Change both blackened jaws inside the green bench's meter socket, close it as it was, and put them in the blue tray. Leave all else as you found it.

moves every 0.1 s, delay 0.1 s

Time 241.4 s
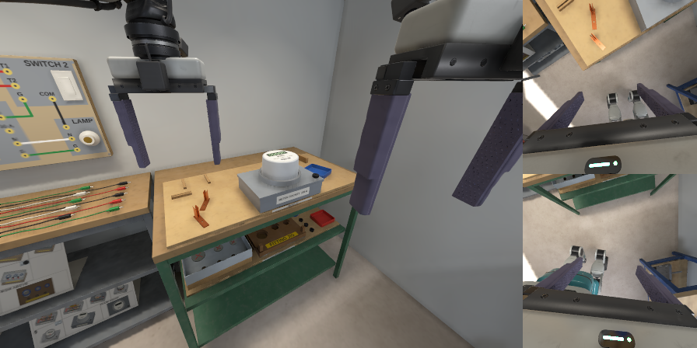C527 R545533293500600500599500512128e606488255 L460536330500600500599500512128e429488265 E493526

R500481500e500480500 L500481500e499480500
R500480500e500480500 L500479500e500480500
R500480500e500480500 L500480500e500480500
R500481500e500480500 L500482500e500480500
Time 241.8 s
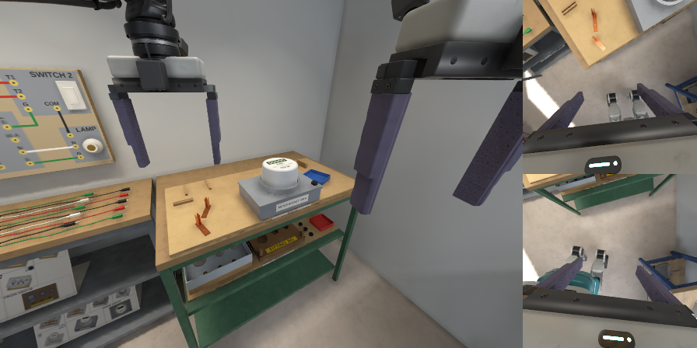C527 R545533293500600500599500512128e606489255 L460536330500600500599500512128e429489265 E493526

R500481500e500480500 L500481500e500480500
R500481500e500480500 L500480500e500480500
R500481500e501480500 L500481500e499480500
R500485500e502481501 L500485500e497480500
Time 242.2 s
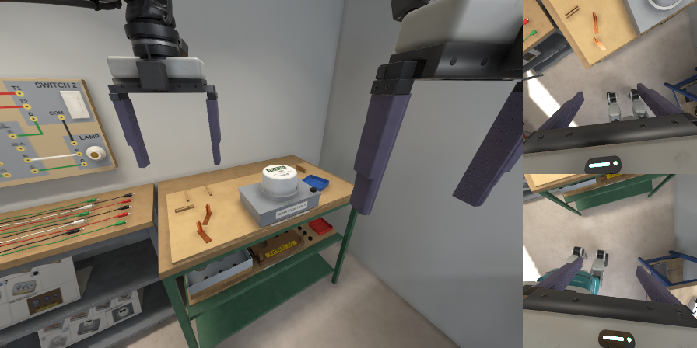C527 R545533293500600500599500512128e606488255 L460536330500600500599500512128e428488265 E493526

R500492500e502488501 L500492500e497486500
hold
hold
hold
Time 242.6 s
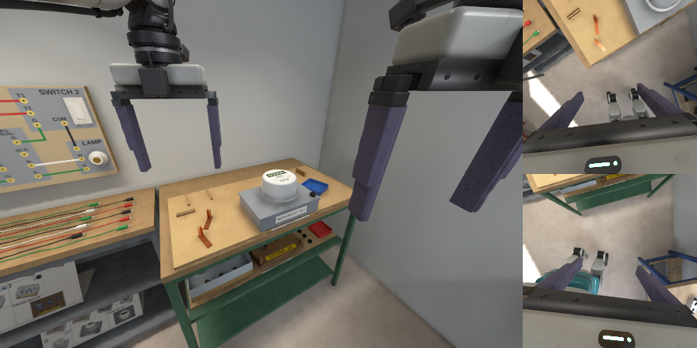C527 R545535293500600500599500512128e607489255 L460538330500600500599500512128e428488265 E493526

hold
B500500499
B500500493
B500500480
L501500500 B500500465
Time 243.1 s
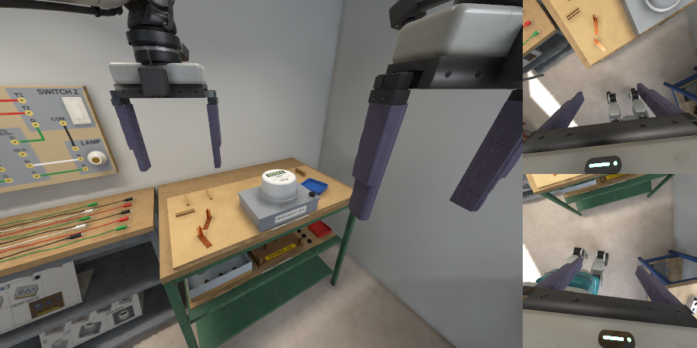C527 R545535293500600500599500512128e607489255 L460538330500600500599500512128e428488265 E493526

B500500453
R502500500 L502500500 B500500443
B500500434
L501499500 B500500428
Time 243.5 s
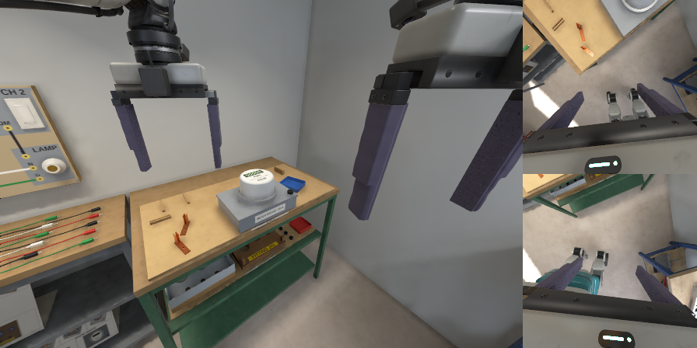C527 R545535293500600500599500512128e607489255 L460538330500600500599500512128e428488265 E493526

B500500427
R500499499 B500500428
B500500432
B500500438
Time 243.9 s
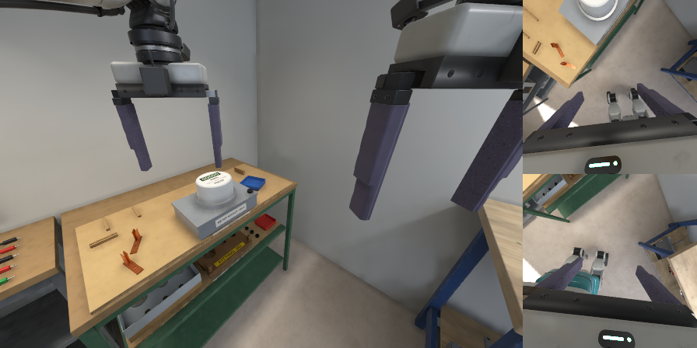C527 R545535292500600500599500512128e608489252 L460538330500600500599500512128e430488267 E493526

B500500447
B500500459
R499500500 L499500500 B500500473
B500500487
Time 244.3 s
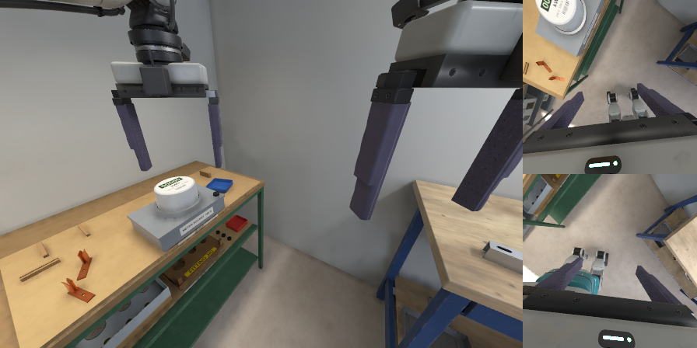C527 R545535292500600500599500512128e607489254 L460538330500600500599500512128e428488265 E493526

R498500501 L498500500 B502500497
B508500500
B516500500
B525500500
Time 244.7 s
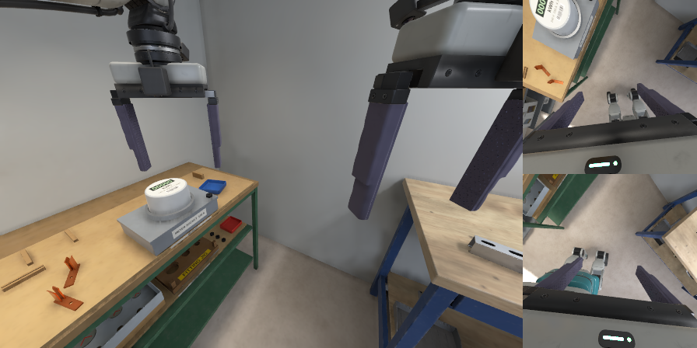C527 R545535293500600500599500512128e606489257 L460538330500600500599500512128e428488266 E493526

B532500500
B538500500
B544500500
B551500500
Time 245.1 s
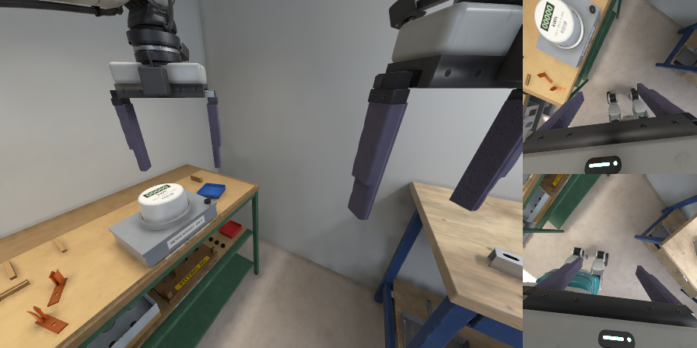C527 R545535293500600500599500512128e606489258 L460538330500600500599500512128e427488267 E493526

B556500499
B560500499
B564500500
B567500500
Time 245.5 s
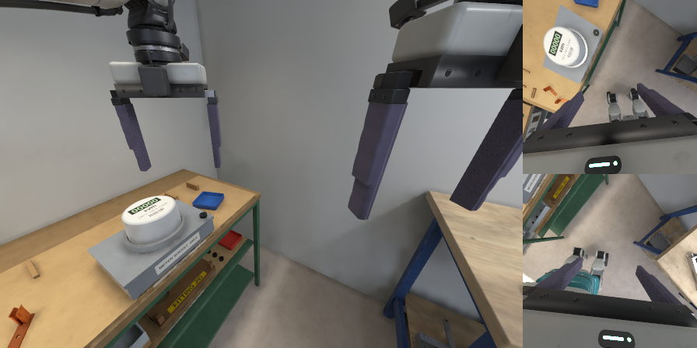C527 R545535293500600500599500512128e606489259 L460538330500600500599500512128e427488268 E493526

B569500499
B570500499
B571500500
B571500500
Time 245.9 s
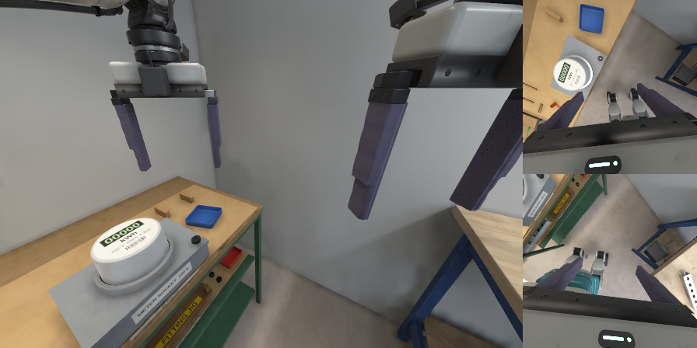C527 R545535293500600500599500512128e606489259 L460538330500600500599500512128e427488269 E493526

B570500500
B568500499
B565500499
B561500500
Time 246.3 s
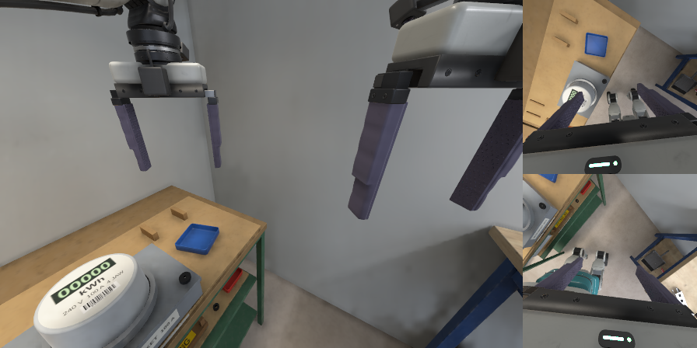C527 R545535293500600500599500512128e606489259 L460538330500600500599500512128e427488268 E493526

B557500500
B552500500
B547500500
B541500500
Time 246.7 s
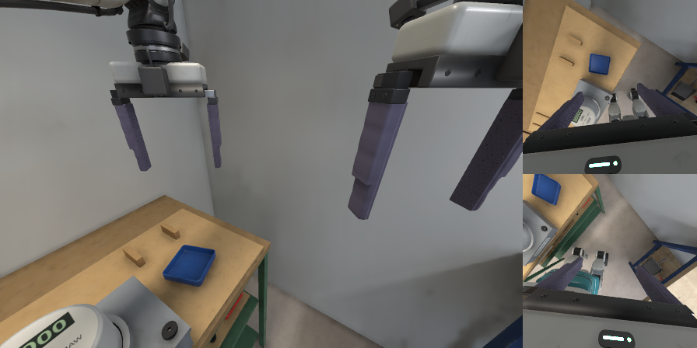C527 R545535293500600500599500512128e606489258 L460538330500600500599500512128e428488267 E493526

B534500499
B526500499
B519500500
B511500500
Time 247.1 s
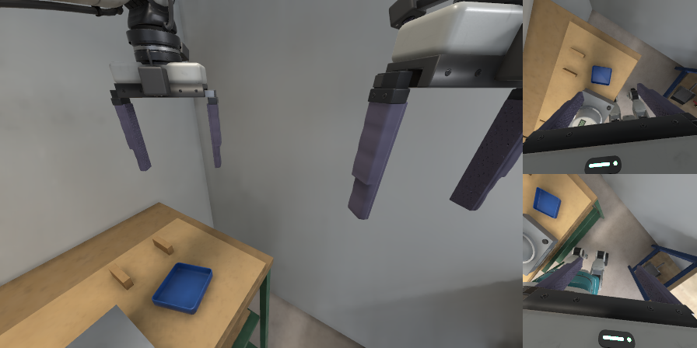C527 R545535293500600499599500512128e606489256 L460538330500600500599500512128e428488265 E493526

B504500501
B500500506
B500500515
R500500500 B500500526
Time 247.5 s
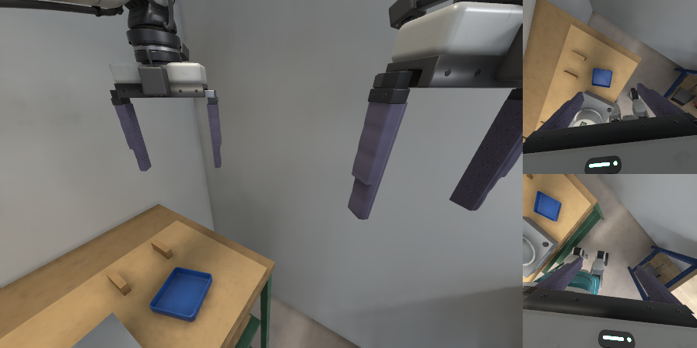C527 R545535293500600500599500512128e606489256 L460538330500600500599500512128e428488265 E493526

L498501501 B500500536
R499500500 B500500545
B501500553
B501500560
